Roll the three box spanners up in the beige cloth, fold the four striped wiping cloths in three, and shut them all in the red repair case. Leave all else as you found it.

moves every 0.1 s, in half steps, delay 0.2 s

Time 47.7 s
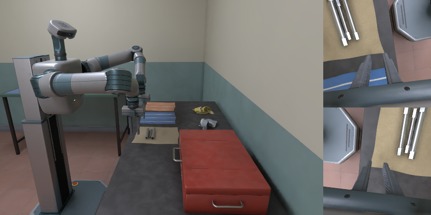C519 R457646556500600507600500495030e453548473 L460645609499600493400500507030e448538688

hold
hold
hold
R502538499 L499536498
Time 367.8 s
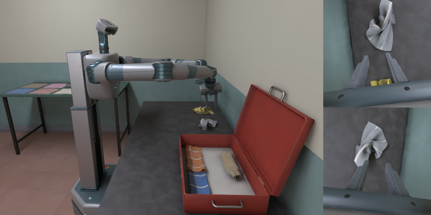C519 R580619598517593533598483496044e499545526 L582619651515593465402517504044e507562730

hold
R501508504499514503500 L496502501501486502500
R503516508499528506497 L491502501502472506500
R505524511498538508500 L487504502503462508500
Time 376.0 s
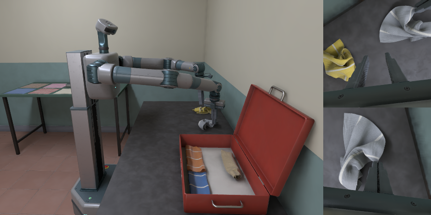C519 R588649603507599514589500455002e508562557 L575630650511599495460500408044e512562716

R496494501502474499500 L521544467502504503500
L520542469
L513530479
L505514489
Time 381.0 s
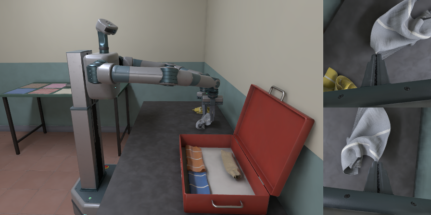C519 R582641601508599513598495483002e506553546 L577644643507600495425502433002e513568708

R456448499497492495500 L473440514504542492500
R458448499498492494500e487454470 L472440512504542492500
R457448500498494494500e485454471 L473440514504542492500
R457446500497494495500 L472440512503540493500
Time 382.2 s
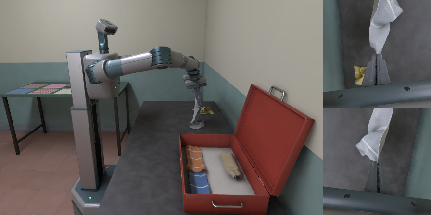C519 R558611601524597508597477492002e494525526 L560611648524597494404523487002e507549731

R439424503497498485500 L443424505502514484500
R438424501497498485500 L443422505502514484500
R439422503497498485500e463444481 L442422503502514484500
R439422503497498485500e463444484 L440424504502514484500
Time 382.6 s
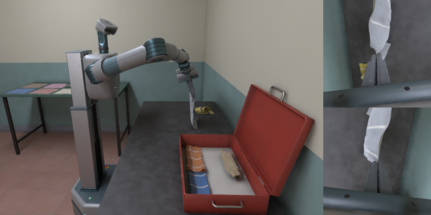C519 R548598601533594508594467494002e488516521 L550598649533594492406533495002e504541736

R443426502498498487500e464448486 L445426504501514487500
R458450502499500491500 L460448505502510492500
R478474500499500496500
R493492500 L493492500
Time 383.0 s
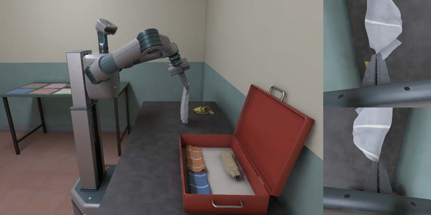C519 R538585602541591507591459495002e481507518 L541585650541591490409541503002e501534740

hold
hold
hold
hold
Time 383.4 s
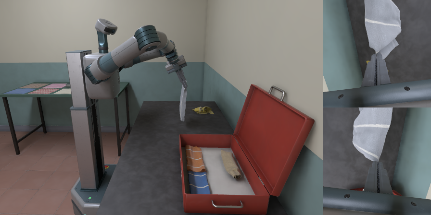C519 R537584601542590507591458495002e481506518 L540584650541591490409542504002e501534740

L497498499
R497498499
hold
hold
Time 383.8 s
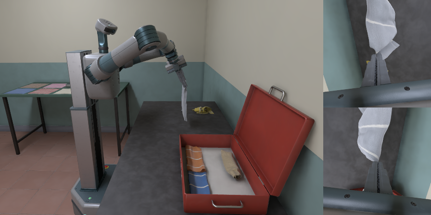C519 R537584602542590507591458495002e481506518 L539583650541591489409542504002e501534740

hold
hold
hold
hold
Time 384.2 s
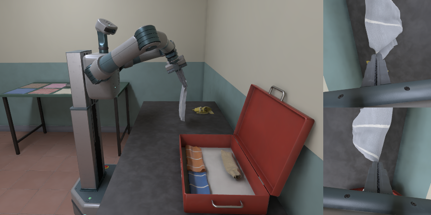C519 R537584601542590507591458495002e481506518 L539584650541591489409542504002e501534740

hold
hold
hold
hold
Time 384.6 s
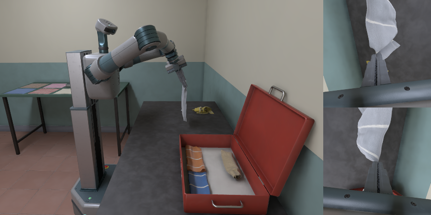C519 R537584601542590507591458495002e481506518 L539584650541591489409542504002e501534740

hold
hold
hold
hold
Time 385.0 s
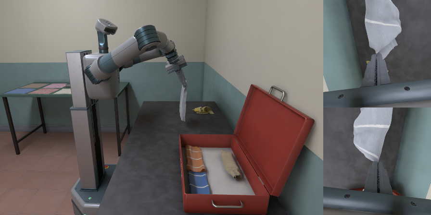C519 R537584601542590507591458495002e481506518 L539584650541591489409542504002e501534740

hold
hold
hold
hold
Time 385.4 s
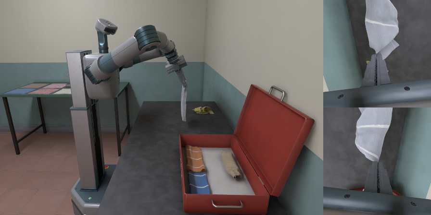C519 R537584601542590507591458495002e481506518 L539584650541591489409542504002e501534740

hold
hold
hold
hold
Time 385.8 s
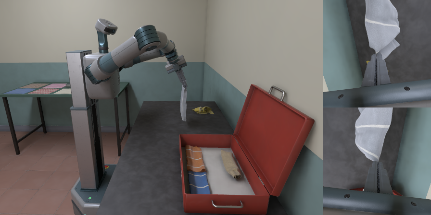C519 R537584601542590507591458495002e481506518 L539584650541591489409542504002e501534740

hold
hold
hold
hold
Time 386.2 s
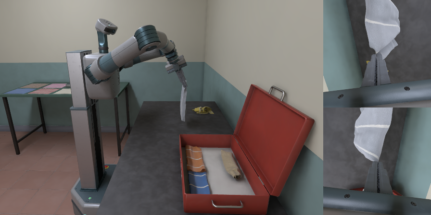C519 R537584601542590507591458495002e481506518 L539584650541591489409542504002e501534740

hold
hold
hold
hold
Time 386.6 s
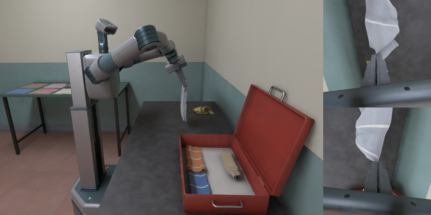C519 R537584601542590507591458495002e481506518 L539584650541591489409542504002e501534740

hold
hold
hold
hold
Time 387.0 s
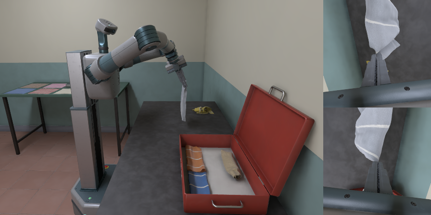C519 R537584601542590507591458495002e481506518 L539584650541591489409542504002e501534740

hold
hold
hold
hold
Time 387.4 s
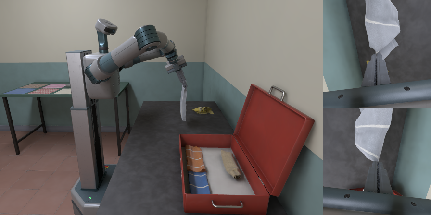C519 R537584601542590507591458495002e481506518 L539584650541591489409542504002e501534740

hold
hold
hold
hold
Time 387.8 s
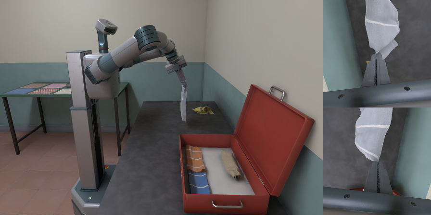C519 R537584601542590507591458495002e481506518 L539584650541591489409542504002e501534740

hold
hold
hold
R468502502501500504500 L470502501501500504500
